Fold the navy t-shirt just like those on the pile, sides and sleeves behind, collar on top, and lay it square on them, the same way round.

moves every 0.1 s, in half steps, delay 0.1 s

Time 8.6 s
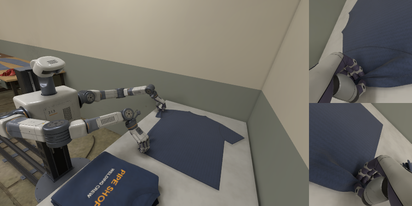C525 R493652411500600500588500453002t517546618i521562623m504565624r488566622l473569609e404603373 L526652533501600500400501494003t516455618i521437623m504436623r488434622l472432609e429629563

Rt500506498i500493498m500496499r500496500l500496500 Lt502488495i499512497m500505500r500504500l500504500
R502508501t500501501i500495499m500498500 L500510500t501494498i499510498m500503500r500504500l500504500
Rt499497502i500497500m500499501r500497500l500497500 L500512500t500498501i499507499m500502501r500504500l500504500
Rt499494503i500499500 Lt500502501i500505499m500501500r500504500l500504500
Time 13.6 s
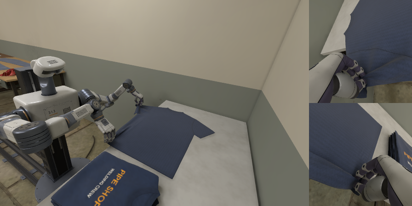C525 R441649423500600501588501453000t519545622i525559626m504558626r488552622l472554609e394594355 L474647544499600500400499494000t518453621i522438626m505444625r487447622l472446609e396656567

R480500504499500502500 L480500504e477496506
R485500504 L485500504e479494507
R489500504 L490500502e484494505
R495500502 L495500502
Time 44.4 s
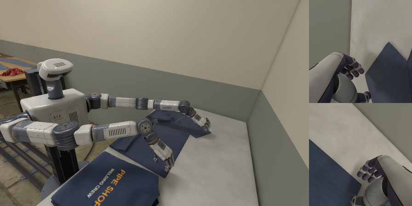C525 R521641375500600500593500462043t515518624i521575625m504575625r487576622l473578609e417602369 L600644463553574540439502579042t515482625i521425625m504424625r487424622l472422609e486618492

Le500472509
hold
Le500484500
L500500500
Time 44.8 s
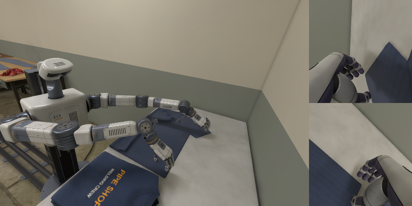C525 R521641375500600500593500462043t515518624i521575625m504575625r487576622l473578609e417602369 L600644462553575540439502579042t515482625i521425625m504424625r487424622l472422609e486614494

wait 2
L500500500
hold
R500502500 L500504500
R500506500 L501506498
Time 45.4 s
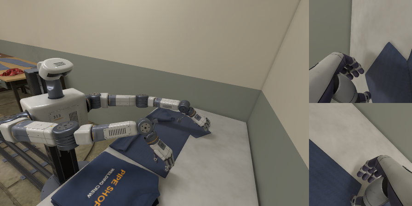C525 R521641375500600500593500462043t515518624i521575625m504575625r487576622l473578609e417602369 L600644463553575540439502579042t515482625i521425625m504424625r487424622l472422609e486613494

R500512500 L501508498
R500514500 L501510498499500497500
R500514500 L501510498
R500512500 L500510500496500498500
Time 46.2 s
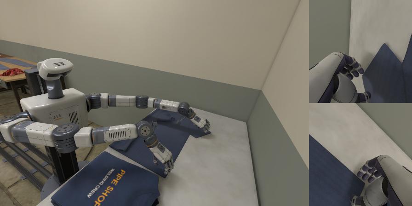C525 R521646375500600500593500462043t515518624i521575625m504575625r487576622l473578609e417604367 L601647462554575538439504579042t515482625i521425625m504424625r487424622l472422609e486615494

R500512500 L500510500498500499500
R500512500 L501510498498500499500
R500514500 L503510499496500498500
R500514500 L503510499
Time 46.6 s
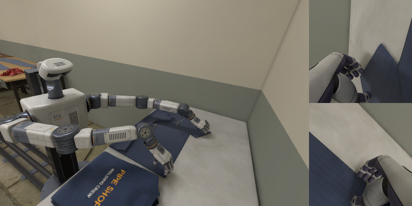C525 R521648375500600500593500462043t515518624i521575625m504575625r487576622l473578609e417605367 L601649462555574537439506579042t515482625i521425625m504424625r487424622l472422609e486616495

R500512500 L502508501499500497500
R500508500 L501508498
hold
R500502500
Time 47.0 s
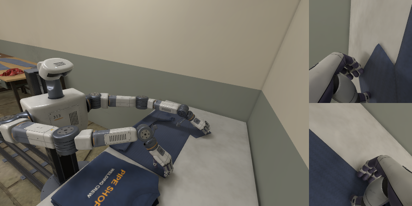C525 R521650375500600500593500463043t515518624i521575625m504575625r487576622l473578609e417606367 L601651461556574537439507579042t515482625i521425625m504424625r487424622l472422609e485617495

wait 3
R500502500 L501502503
R500504500 L501504503
R500508500 L503506504
R500508500 L505506503
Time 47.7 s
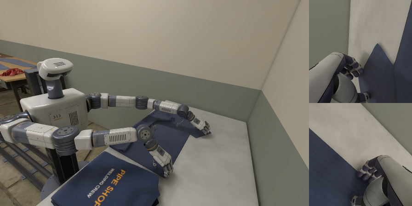C525 R521651375500600500593500462043t515518624i521575625m504575625r487576622l473578609e417606366 L601651462556574537439507579042t515482625i521425625m504424625r487424622l472422609e485618495

R500508500 L505506503
R501510498 L504508502
R503510499500502500500 Lt501500500
L504508502
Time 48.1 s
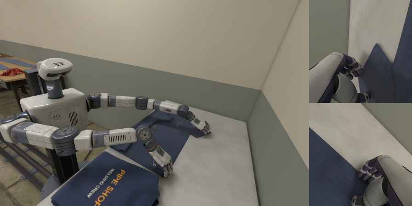C525 R521652375500600500593500463042t515518624i521575625m504575625r487576622l473578609e417607366 L602651462557574537439507579042t514482625i521425625m504424625r487424622l472422609e486618494

Rt500501500
Rt501500500r500496500l500497500 Lt501499500r500504500l500504500
R500508500t501511498i500495499m500497499r500494500l500494500 L503510504t501491499i500504500m500503500r500506500l500506500
R497510501t502522495i500488498m500494499 L502510505t502481496i500509499m500505499
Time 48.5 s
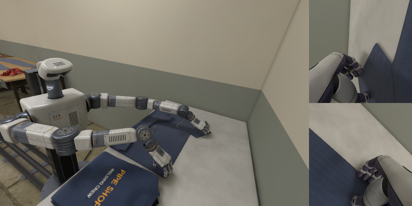C525 R521652375500600500592500462042t514518624i521575625m504575625r487576622l473577609e417607367 L602651462557574537439507579042t514481624i521425625m504424625r487424622l472423609e486618494

R495508502t504536489i500481496m500490498 L499510506t504468490i500517496m500509497
R495508502t504536485i499479494m500488497r500497500l500497500 L499510506t505463484i500522494m500512496r500503500l501503500
R496508503t503525489i499484495m500489498r500495500l500495500 L498510508t503473487i500519494m500511497r500505500l501504500
R496506503t501513494m500492499r500493500l500493500 L498510508t502485493i500513496m500508498r500506500l500506500
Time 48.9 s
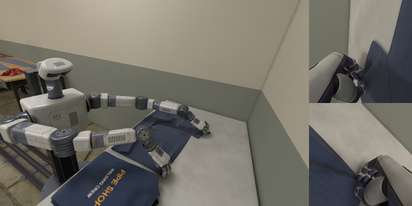C525 R520652375500600500592500462002t517546617i521562623m504566623r487570622l473571609e416607364 L602652463557574537439508579003t517454617i520437623m504433623r487430622l472428609e485618495

R495508502t501510497i500487497r500493500l500494500 L498510508t502490496i500514496m500505500r500506500l500506500
R495508502r500494500l500495500 L498512508t502491497i500515496r500505500l500505500
R494508504t501509497m501495499r500495500l500496500 L498512508i500516496m500503501r500504500l500504500
R496510505t501512494i500484495m501493498r500496500l500496500 L498514508t502488494i500518494m500504499r500504500l500504500
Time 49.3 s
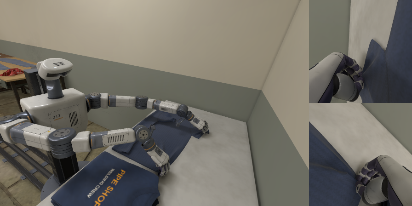C525 R519652375501600500592499462000t517547618i521562624m504562623r487562622l472564610e415606362 L601651464557574536439508579000t516449616i520436624m504441622r487437622l472435609e485618497

R496510505t501513494l500497500 L497514510t502487494i500519494m500505499r500503500l500504500
R496510505t502517491i499482493m500492497r500498500l500497500 L497516510t503484492i499521493m500505499r500503500
R493512505t502522488i498479492m500490497 L497516512t503482490i499523492m500504499l500502500
R494510504t502523487i498478491m500490496r500498500 L497518512t504481489i499525491m500505499r500503500l500502500
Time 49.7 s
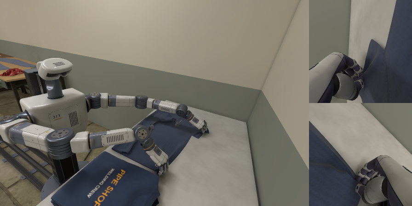C525 R518652376501600500592499462000t518547619i522561625m505561624r487558622l472560610e415606361 L600651465557574536439509579000t516448617i521436625m504445622r487441622l472439609e485618499

R495510502i499477491m500490496l500499500 L499516511t504480488i500526490r500503500l500503500
Rt503524486i500476491m501489496r500498500l500498500 Lm501505499r500503500
Ri500475490r500498500 Lt504480488i499527489m501505498r500503500l500503500
Rt503525485m501489496l500498500
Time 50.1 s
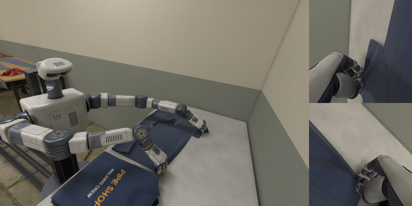C525 R516652376501600500592499462000t517548619i521562625m504560624r487556622l472558610e414606359 L600651466558573536439509579000t516446617i522437626m504447622r487444622l472442609e484619501

Rt502526484i497475489m500488495r500498500l500498500 Lm500505498l500502500
R502512501 Li504527489r500501500
Lm501506498
Rt503527484m501488495r500499500l500499500 Li504528489r500501500
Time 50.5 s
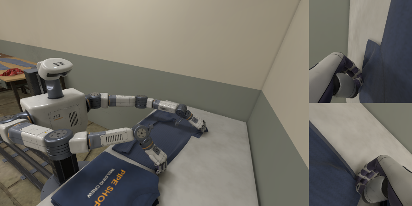C525 R516651377501600500592499462000t517547619i521561626m504559625r487554622l472556610e414606359 L600652466557574536439508579000t515444616i515437626m504448622r487447622l472445609e484619501

Lt505482489l500501500
Ri498474489 Lt504482488m500505497r500501500
Rr500499500l500499500 Lt502481488i497527488r500502500l500502500
Rt503527483 Li496527488m500502499
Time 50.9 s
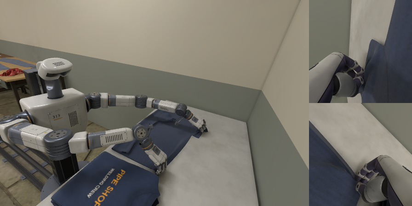C525 R516651376501600500592499462000t518548620i521561626m505558625r487553622l472555610e414606359 L600651466558573536439509579000t518443616i524439626m505453621r487448622l472446609e484618501

Rt504528483i500473488m500488494 Lt504485490i496517492
Lt505485490
Lt500516510i499498503m500497505r500504500l500504500
Rm501488494r500499500 Li498494503
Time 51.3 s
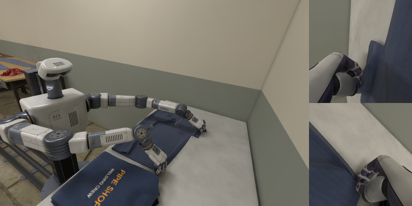C525 R516651376501600500592499462000t518548620i521561626m504558625r487552622l472554610e414606359 L600651466557573536439508579000t515440615i523449623m504452621r487449622l472447609e484618501

Rl500499500 Lt500514508m500499504
Lt501510505i499500500m500498501l501501500
Lt503497497i498510496m500503498
L504518502t505484489i498517493m501507496
R504512502 L504514502498498504500t506477483i497522490m501509495
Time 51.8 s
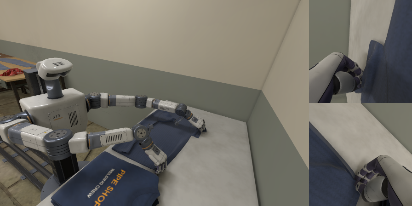C525 R516651376501600500592499462000t518548620i522561626m504557625r487551622l472553610e414606359 L599651466557574536439508579000t514441618i522447625m504452624r487453622l472451609e484618501

R504510502500500500500 L505508504t506478484
L503504504498498504500
R502510501 L504504502499498502500t507479485i497519490
L502504501499498502500
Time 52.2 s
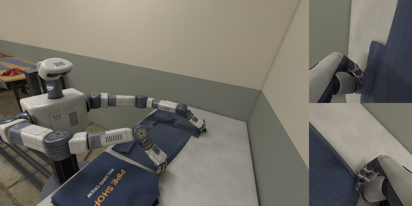C525 R516651376502600500592498462000t518548620i522561626m504557625r487551622l472553610e414605359 L599651466556575536438508578000t513439617i522450624m503456622r487453622l473451609e484618501

hold
hold
R503502499500500500500 L503502499
hold
hold
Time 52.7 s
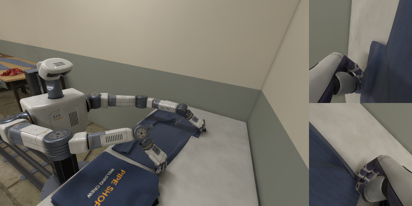C525 R516651376502600500592498462000t518548620i523561626m504557625r487551622l472553610e414605359 L600651466555575536438508578000t513439617i522451624m503456622r487453622l473451609e484618501

R500504500 Li497517491
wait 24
L501498498t507481486
L504494497t506486491i498514493m501501499r500498500l500499500
L504488495t503505501i499503498m500493501r500492500l499493500
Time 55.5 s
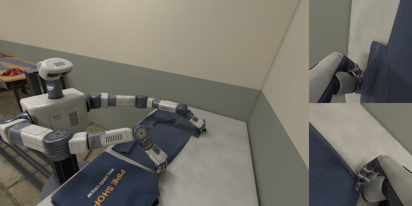C525 R517651376502600500592498461000t519548620i523561626m504557625r487551622l472553610e414605359 L600651466555575536438508578000t513438616i522451624m504457621r487453622l473451609e484618500

L504486495t502521507i500495501m500489503r500490501l500492500
L502482496t502531508i501486502m499483504r500487500l500485500
L501482498t501526508i500492502m499485506r500494500l500494500
L499480502t501533508i500483502m499475507r500488499l500489500
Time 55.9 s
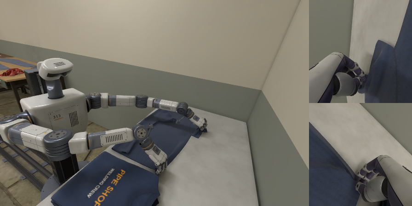C525 R517651376502600500592498461000t519548620i523561626m504557625r487551622l472553610e414605359 L600648465555575536438508578000t515441615i522449623m505457617r487442622l472440609e485617499

L498480504t500528509i500489502m499485507r500497500l500497500
L496484505496498503500t501536510i500479503m498471509r500488500l500490500
L494492504495496506500t500530510i500487504m499484508r500499500l500499500
L494498504492492512500t500539509i501477505m498472509r500490500l500489500
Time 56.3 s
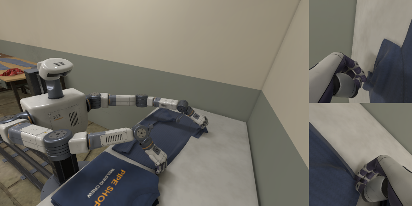C525 R517651376502600500592498461000t519548620i523561626m504557625r487551622l472553610e414605359 L600644466555576536438508578000t515442614i522449621m505457616r487435622l472433610e485615500

L492500503490490515500t499532509i502485505m498480508r500503500l500501500
L488500501488490514500t499541509i501475506m499468510r500491500l501490500
L487500500488492514500t498532509i502484506m498482509r500503500l501503499
L487502500489492513500t498529504i499483502m500480506r500491500l501491499
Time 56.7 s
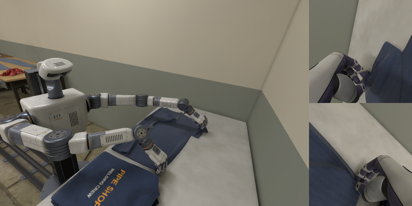C525 R517651376502600500592498461000t519548620i523561626m504557625r487551622l472553610e414605359 L597644466545583533432508573020t515468621i524431627m503435623r487428622l472425610e485614498

L487502498492494512500t500512501i499492500m500489502
L491502500496496507500i498493499l500493500
L496500500498498504500
L500502500m501499500
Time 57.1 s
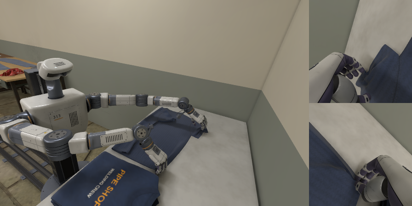C525 R517651376502600500592498461000t519548620i523561626m504557625r487551622l472553610e414605359 L595644466538587531429506570049t514485623i522421627m503422626r487421622l473419609e485614498

Lt501500501
Lt501499501i499500499
hold
hold
L502502501
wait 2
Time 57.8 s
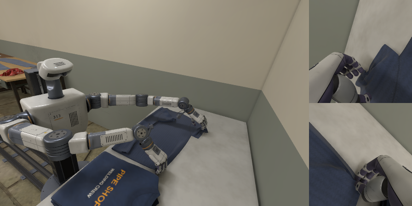C525 R517651376502600500592498461000t519548620i523561626m504557625r487551622l472553610e414605359 L595645466538587531429506570048t515485624i521422626m504421626r487421622l473419609e485614498

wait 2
L503502499
L506506501499500502500
L509508500
L511508501499500502500
L510510498499500502500
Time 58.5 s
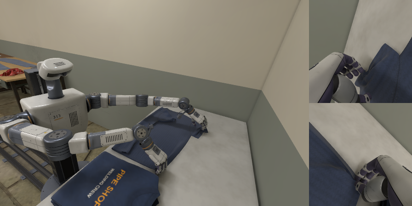C525 R517651376502600500592498461000t519548620i523561626m504557625r487551622l472553610e414605359 L596646467537588531429506570048t515485624i521422626m504421626r487421622l473419609e485614496

L506512501
L503514499499498502500
L502514501
L501512498
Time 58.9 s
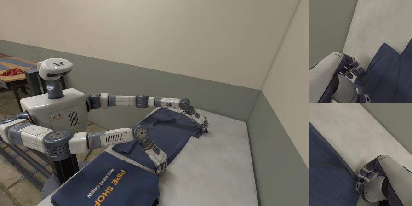C525 R517651376502600500592498461000t519548620i523561626m504557625r487551622l472553610e414605359 L597647466537588530429506570048t515485624i521421626m504421626r487421622l473419609e486614493

L501512498
L499512497
L498512499
hold
